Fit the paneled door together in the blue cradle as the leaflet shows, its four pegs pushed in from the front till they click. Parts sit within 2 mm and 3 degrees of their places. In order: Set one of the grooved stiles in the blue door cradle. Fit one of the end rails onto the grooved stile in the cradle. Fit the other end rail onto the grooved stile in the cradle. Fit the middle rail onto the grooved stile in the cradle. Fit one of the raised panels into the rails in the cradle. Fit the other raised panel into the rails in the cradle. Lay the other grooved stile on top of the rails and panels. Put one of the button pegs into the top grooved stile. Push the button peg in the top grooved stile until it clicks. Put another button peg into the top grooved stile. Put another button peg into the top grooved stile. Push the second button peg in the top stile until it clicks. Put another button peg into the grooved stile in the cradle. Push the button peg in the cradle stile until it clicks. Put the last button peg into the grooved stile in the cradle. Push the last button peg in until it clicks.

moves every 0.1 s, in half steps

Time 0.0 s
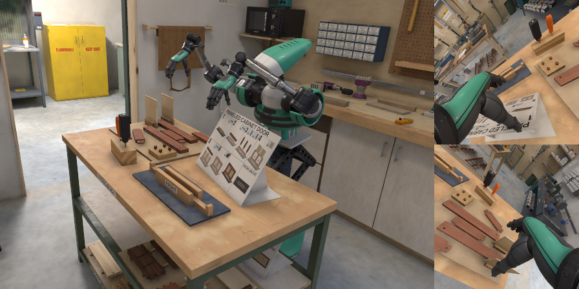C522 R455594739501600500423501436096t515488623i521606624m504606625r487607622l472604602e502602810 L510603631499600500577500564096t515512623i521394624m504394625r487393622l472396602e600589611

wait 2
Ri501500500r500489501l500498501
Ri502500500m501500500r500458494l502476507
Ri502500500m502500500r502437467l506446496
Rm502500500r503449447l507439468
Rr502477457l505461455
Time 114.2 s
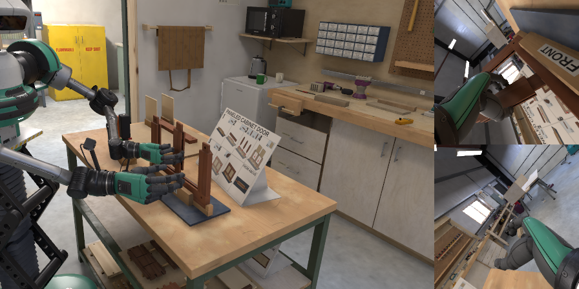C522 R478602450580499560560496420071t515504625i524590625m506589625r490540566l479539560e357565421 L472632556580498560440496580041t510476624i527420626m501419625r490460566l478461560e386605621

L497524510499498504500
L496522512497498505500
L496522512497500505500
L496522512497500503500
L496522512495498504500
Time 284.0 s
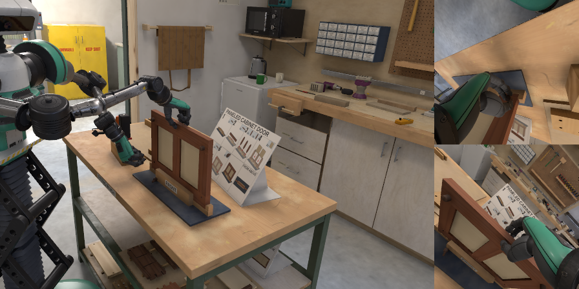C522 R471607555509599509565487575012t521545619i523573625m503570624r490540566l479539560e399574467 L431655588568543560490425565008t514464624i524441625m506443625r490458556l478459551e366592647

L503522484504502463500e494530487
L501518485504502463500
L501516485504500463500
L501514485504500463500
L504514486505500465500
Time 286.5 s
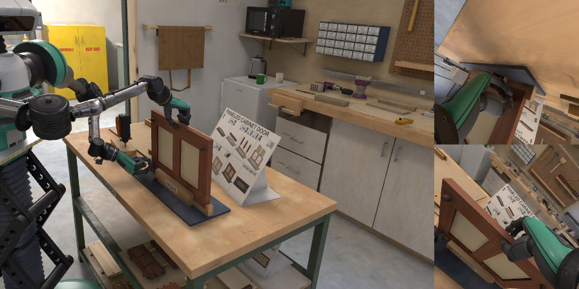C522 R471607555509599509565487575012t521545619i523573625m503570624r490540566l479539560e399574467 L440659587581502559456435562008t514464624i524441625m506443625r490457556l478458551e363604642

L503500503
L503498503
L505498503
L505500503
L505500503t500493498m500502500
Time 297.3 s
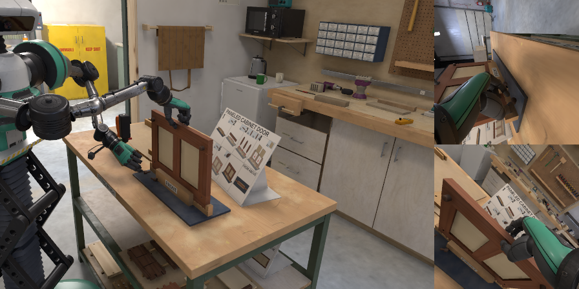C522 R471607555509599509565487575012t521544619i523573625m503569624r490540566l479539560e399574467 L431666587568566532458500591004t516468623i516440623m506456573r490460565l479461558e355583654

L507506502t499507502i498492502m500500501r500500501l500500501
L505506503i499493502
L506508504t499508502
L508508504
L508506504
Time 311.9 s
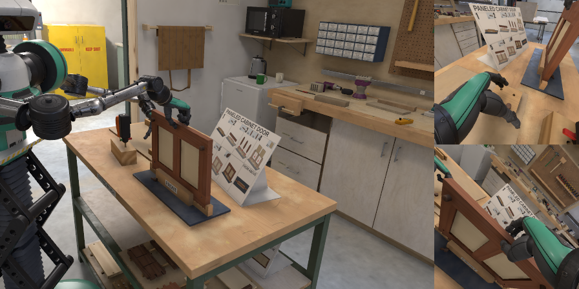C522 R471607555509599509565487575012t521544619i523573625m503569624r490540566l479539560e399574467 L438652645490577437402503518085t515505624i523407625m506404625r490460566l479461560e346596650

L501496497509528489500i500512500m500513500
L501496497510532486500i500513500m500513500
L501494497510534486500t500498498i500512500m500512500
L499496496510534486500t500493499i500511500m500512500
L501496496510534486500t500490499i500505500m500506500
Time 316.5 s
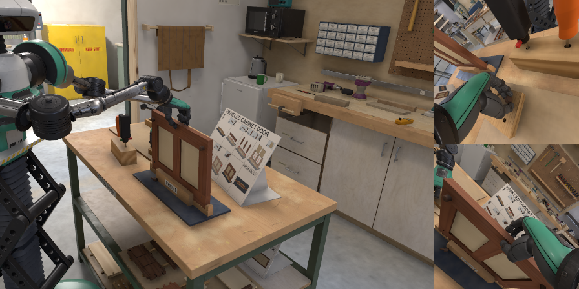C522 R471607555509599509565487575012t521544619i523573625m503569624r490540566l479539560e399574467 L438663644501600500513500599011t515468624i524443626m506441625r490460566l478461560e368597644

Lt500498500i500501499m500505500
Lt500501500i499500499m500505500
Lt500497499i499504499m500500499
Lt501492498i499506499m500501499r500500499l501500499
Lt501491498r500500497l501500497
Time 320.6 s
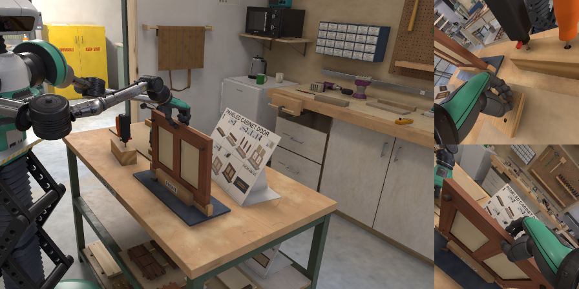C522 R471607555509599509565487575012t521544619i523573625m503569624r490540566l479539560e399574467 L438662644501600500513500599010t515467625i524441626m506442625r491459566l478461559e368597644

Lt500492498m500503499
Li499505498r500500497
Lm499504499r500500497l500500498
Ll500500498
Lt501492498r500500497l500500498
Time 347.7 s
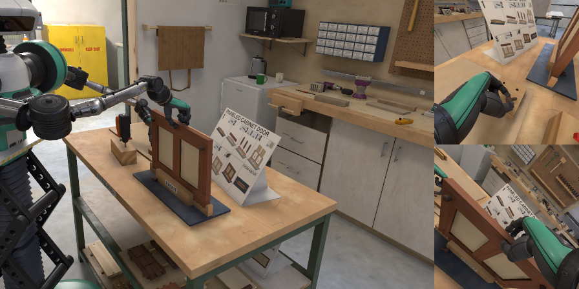C522 R471607555509599509565487575012t521544619i523573625m503569624r490540566l479539560e399574467 L438659645496580440400501508003t516467624i516441625m507456566r490459560l479460554e344588653

L513450494507514502500
L520446491511520501500t501493498i501507498r499499499
L526444489515526499500e539456508
L528448488516530499500e548462505
L527456493516532497500e541488497
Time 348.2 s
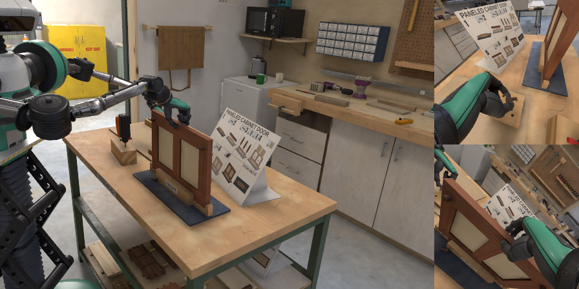C522 R471607555509599509565487575012t521544619i523573625m503569624r490540566l479539560e399574467 L444645643484587452404498529003t516467624i516441626m507456566r490458559l478460554e352578655

L526462495516532497500e537520490
L524470496515532495500
L524476496515534495500
L525484500515534493500
L528488501515534493500
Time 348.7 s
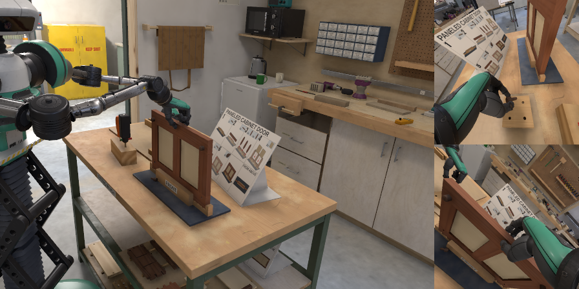C522 R471607555509599509565487575012t521544619i523573625m503569624r490540566l479539560e399574467 L450640644477593471418497556003t516467624i516441626m507456566r490458559l478460554e362585651

L530496500516534492500
L532500502518532492500
L533508504518532492500
L535512503518532492500t501494499
L534516501520532489500t501493499
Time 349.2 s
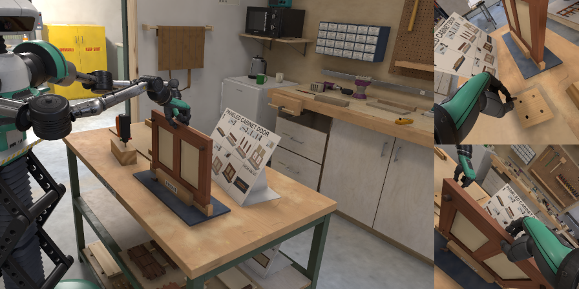C522 R471607555509599509565487575012t521544619i523573625m503569624r490540566l479539560e399574467 L459642646478597494438491578003t516467625i516441626m507456566r490458559l478460554e377589643

L532518502519530487500t501492498i501509497l500499499
L527518504516530484500t501493498i501507498
L520518502513530483500
L507516502512528479500
L499514503508526474500i500507498l501501500
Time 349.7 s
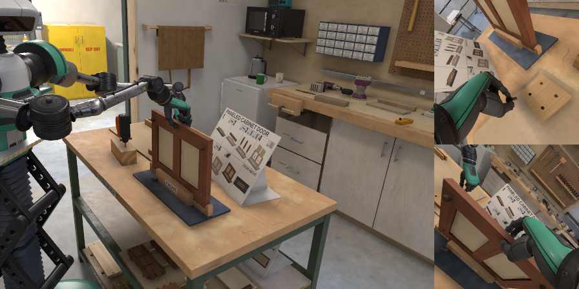C522 R472607555509599509565487575012t521544619i523573625m503569624r490540566l479539560e399574467 L464647647495599511459488590003t517467625i516441626m507456566r490458559l478459553e383590639

L489512506504524473500t501493498i501508497
L483512506501524472500t501494499i501507498
L477510506500524470500t500493498i501508498
L474510505500522468500i501507498
L470508506498522469500
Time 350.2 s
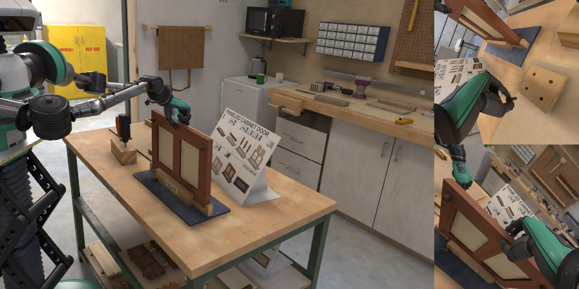C522 R471607555509599509565487575012t521544619i523573625m503569624r490540566l479539560e399574467 L460650648525596511477495597003t517467625i516441626m507456566r490458559l478460553e368591647

L468506506498522469500e442482528
L467506507498520469500t501494498
L465508508498520469500t501493498
L462510507498520469500
L462508507498518469500t500494499
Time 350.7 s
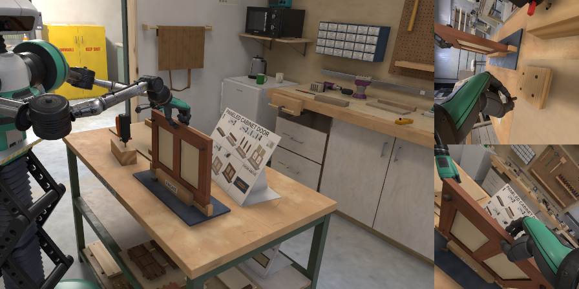C522 R471607555509599509565487575012t521544619i523573625m503569624r490540566l479539560e399574467 L453651650553585503495500600003t517467624i516441626m507456566r490458559l478460553e353588652

L462510507498518469500t500493498
L465512508498518469500t500491498i501509498r500500499
L471516508500514475500t500490497i501510497m500499498l500499499
L477520506500510481500t501489497i502511496r500499498
L486520503500506487500t500493498i501508497m500499498l500499499
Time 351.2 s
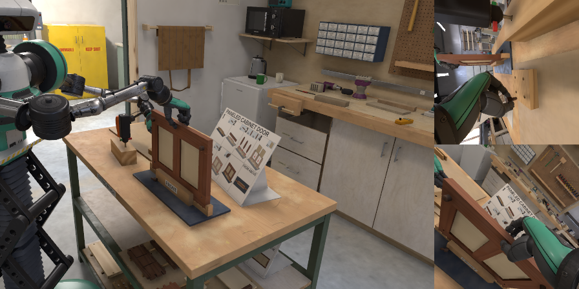C522 R471607555509599509565487575012t521544619i523573625m503569624r490540566l479539560e399574467 L446655651571570494508500600003t517467625i516441626m507455564r490458557l478459552e342596650

L494518500t500494499i501506498
L499512498m500500501r500500501l501500501
Lm500501502l501501501
Lt500493498
L498500501
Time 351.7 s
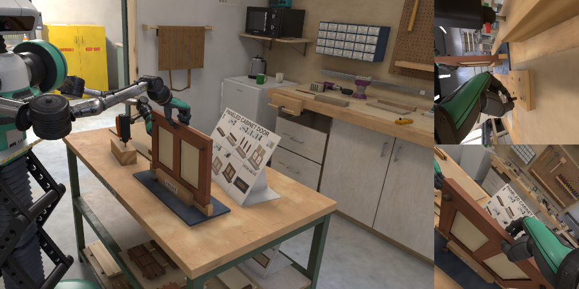C522 R471607555509599509565487575012t521544619i523573625m503569624r490540566l479539560e399574467 L446657651572569494508500600003t516467625i516441626m507456566r490458558l479459553e342598649

hold
hold
hold
L500502500503500501500
L501506502504500505500
L501508502504500507500
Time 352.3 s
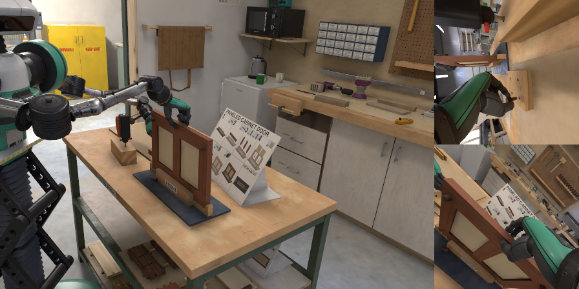C522 R471607555509599509565487575012t521544619i523573625m503569624r490540566l479539560e399574467 L445658651570571495508498600003t516467625i516441626m507456566r490458558l479459553e342597649

L503508501506500506500
L502510499
L500508500
L498510501
L498508501
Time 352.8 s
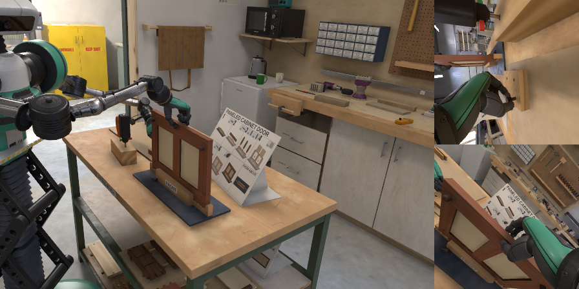C522 R471607555509599509565487575012t521544619i523573625m503569624r490540566l479539560e399574467 L446661652569572497508496600003t516467625i516441626m507456566r490458558l479459553e344597649

L499508498
L499506498
L500504500
hold
hold
Lt501494498
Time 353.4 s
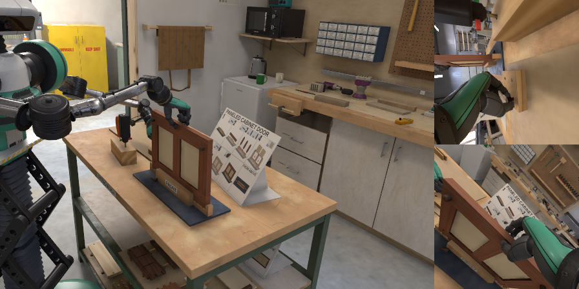C522 R471607555509599509565487575012t521544619i523573625m503569624r490540566l479539560e399574467 L446662652569572497508496600003t516467625i516441626m507456566r490458558l479459553e344598649

Lt500497499i500503499
Lt500501500i500499500
hold
Lt500502500i500498500
Lt500502500i500498500
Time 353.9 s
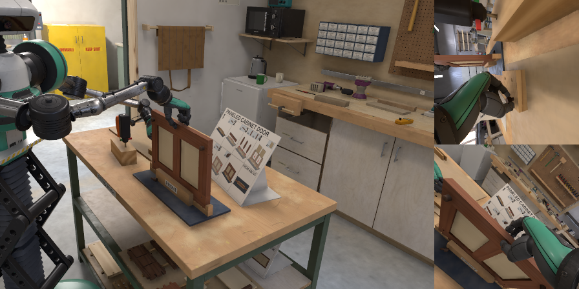C522 R471607555509599509565487575012t521544619i523573625m503569624r490540566l479539560e399574467 L446662651569572497508496600006t516468625i516439626m507456566r490458558l479459553e344598649

Lt500504500i499496500
Lt499506500i499493500m500500502r500502503l500500502
Lr500502504l500500503
Lt499502500i500497500m500502504r500501502l500501503
Lm500502504r500500502l500500503
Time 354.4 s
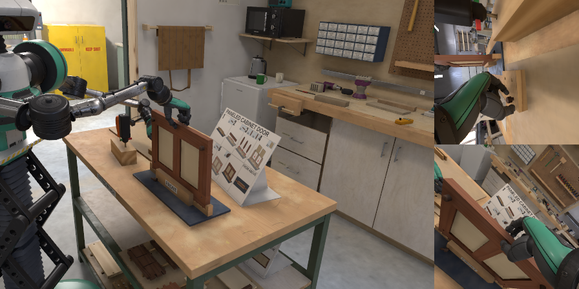C522 R471607555509599509565487575012t521544619i523573625m503569624r490540566l479539560e399574467 L446662651569572497508496600015t515474625i515432626m507456568r490459561l478460555e344598649

Lm500501504r500500502l500500502
hold
Lm500500502r500500502l500500501
Lm499499502r500500502
Lr500500502
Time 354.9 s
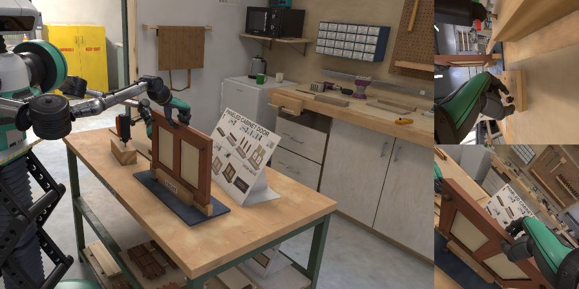C522 R471607555509599509565487575012t521544619i523573625m503569624r490540566l479539560e399574467 L446662651569572497508496600014t515474625i515432626m506457573r490459565l478460558e344598649

Lr500500502l501501501
Lm500499501
L500490500
L500478500l500501501e497484510
L498466501
L500458500
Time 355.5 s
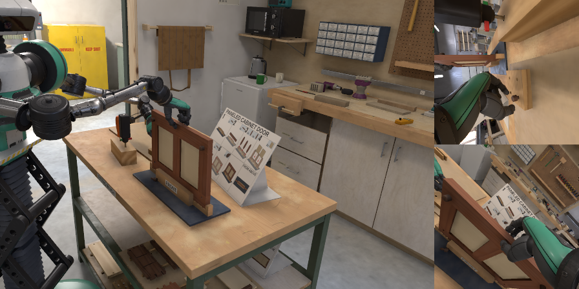C522 R471607555509599509565487575012t521544619i523573625m503569624r490540566l479539560e399574467 L446657652569572497508496600015t515474625i515432626m506456574r490460566l478461560e343596650

L500460500
L500466500
L500478500
L499490498
hold
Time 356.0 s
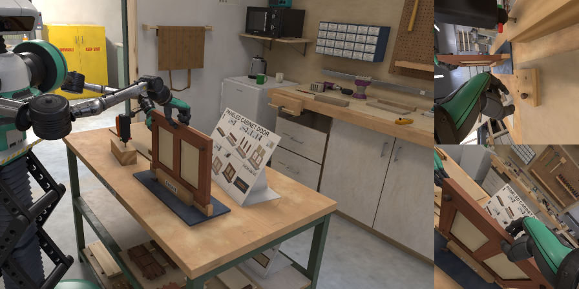C522 R471607555509599509565487575012t521544619i523573625m503569624r490540566l479539560e399574467 L446651651569572497508496600015t515474625i515432626m506456574r490460566l478461560e342593651

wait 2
Lt500502500i500497500m500500502
Lt500511502i500486502m499498516
Lt500525501i504473501m498480539
Lt500532498i504472499m499457546
Lt500527497i506478497m499448533
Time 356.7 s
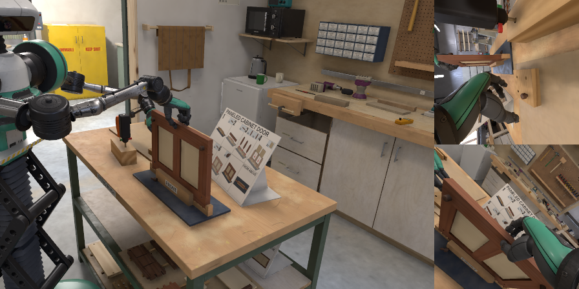C522 R471607555509599509565487575012t521544619i523573625m503569624r490540566l479539560e399574467 L446651651569572497508496600058t515496626i518407627m504439613r490460566l478461560e341593651

Li506487497m502460513
Lm502475501
hold
hold
hold
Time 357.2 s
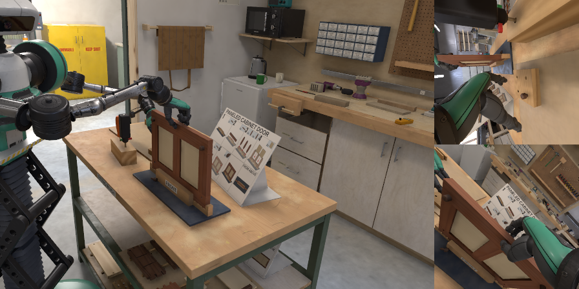C522 R471607555509599509565487575012t521544619i523573625m503569624r490540566l479539560e399574467 L446651651569572497508496600096t515512623i524395624m506394625r490460566l478461560e341593651

L500498500499500504500t500491501i500505501m500506500
L501498502499498511500t500485501i500511501m500512500
L503496501499496515500t500485501i500511500m500513500
L504496499499494517500t500488500i500507499m500512500e520472510
L504496499498494520500t500488500i500508499m500512500
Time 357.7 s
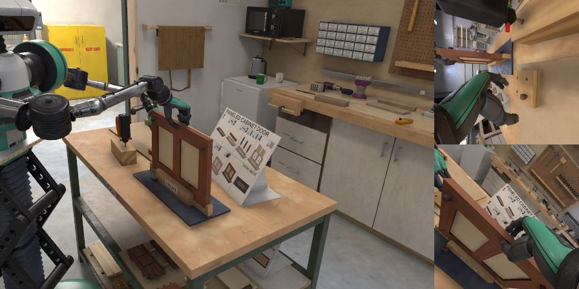C522 R471607555509599509565487575012t521544619i523573625m503569624r490540566l479539560e399574467 L446651651560580498505498600070t515494624i524408625m506410625r490460566l478461560e345589653

L504496499499494522500t500486500i500512500m500512500
L504496499499494523500t500487500i500512500m500512500
L504496501499494523500t500490500i500512500m500512500
L504496501499494522500t500497500i500512500m500510500
L504496501499494522500t501493498i500505499m500504499r500500499l501499499
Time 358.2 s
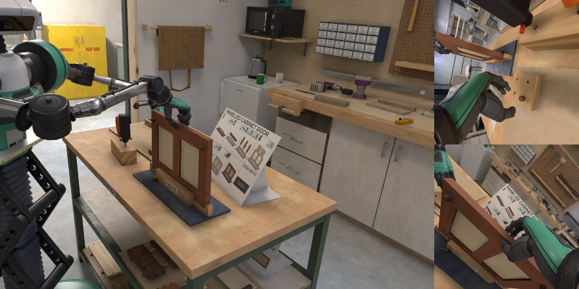C522 R471607555509599509565487575012t521544619i523573625m503569624r490540566l479539560e399574467 L447651652542591500500500600037t515479624i524427625m506428625r490460566l478461560e353584654

L504496501499492523500t500501500i500501500m500501500r500501500l501500500
L504496501499492522500t500498500i500502500m500502500r500501500
L504498499499494522500t501486497i499510499m500509498r500500498l500500499
L504498499497494522500t500499500i500501500m500501500r500499500l500499500
L504498499499494523500t500493499i500503500m500503500r500499500
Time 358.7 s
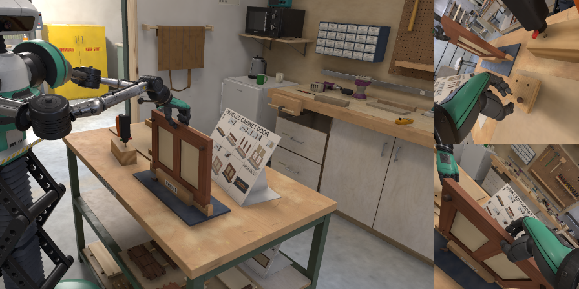C522 R471607555509599509565487575012t521544619i523573625m503569624r490540566l479539560e399574467 L447650652524597500494501600021t516469623i523433625m506433624r490460565l479461559e361586651

L506498498499494523500t499507502i500497501m500496502r500500501l500500501
L506498500499494522500m500498501
L504498501498494520500i500498500
L502502499499494517500
L502506499501496515500t500501500
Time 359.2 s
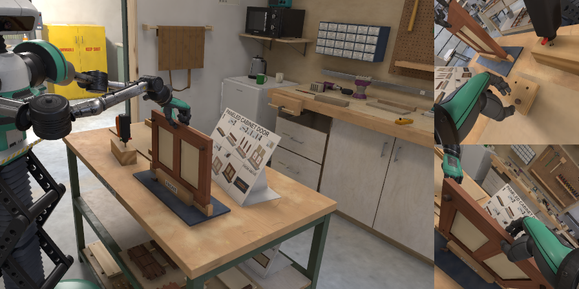C522 R471607555509599509565487575012t521544619i523573625m503569624r490540566l479539560e399574467 L448651652505600500488501599031t515476625i523430625m506430626r490460566l478461560e371590646

L502512499499498511500
L502516499
L500518500501500502500
L500518500
L500516500
